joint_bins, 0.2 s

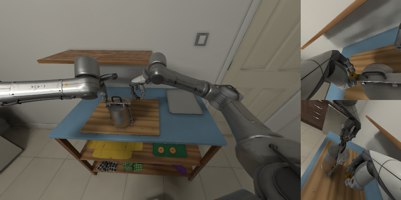R joints 65 48 -45 118 71 -77 26, 619 -64 202, 0 0 -100, 62 78 0, 18, tips 15 30 134, 26 63 135, 7 65 135, -11 45 61. L joints 87 55 -75 123 60 -92 99, 637 122 214, 0 1 -100, -98 -22 -1, 18, tips 15 -31 135, 26 -65 135, 7 -65 135, -11 -46 60. Torso joints 642. Base. Head -14 38. Camera 140 -21 554, 76 -19 -62, -24 -97 0

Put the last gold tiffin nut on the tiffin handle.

145 118 128 131 129 116 147 7 128 128 128 128 128 128 128 128 128 128 129 127 128 128 128 128 128 128 128 7 128 128 128 128 127 128 128 128 128 128 128 128 128 128 128 128 128 128
